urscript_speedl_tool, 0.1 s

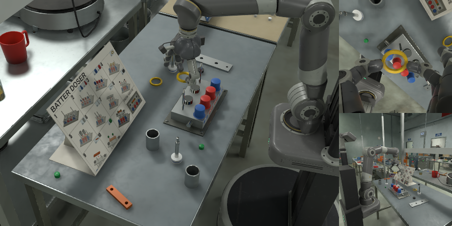R 82 956 1201, -1 100 -1, -39 0 92, 46, tips 0 -37 159, 30 95 176, 0 32 161, -30 95 176. Base. Camera 2017, 2 69 72, 100 -3 0

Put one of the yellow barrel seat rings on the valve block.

speedl(in_tool([-0.105, 0.131, 0.132, -0.03, -0.04, 0.44]), a=5)
rq_move(204)
set_thumb([0.000, 0.000, 0.000])
set_index([0.000, 0.000, 0.000])
set_middle([0.000, 0.000, 0.000])
set_ring([0.000, 0.000, 0.000])
set_base([0.000, 0.000, 0.00])
